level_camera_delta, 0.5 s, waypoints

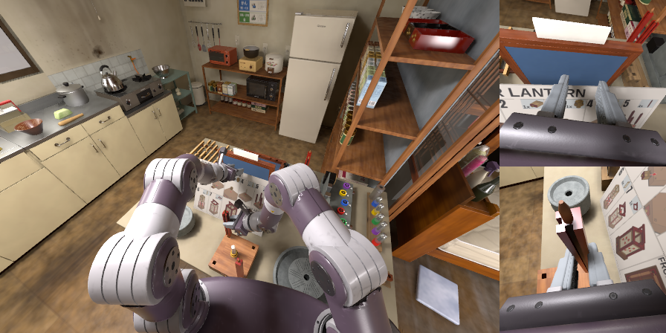R -90 719 376, -70 64 32, 42 0 91, 20. L -61 618 592, 44 59 68, 84 -1 -54, 42. Base. Camera 1670, 0 71 70, 100 0 0

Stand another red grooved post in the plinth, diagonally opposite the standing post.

R498537499500500500495 L500500500 B500500500
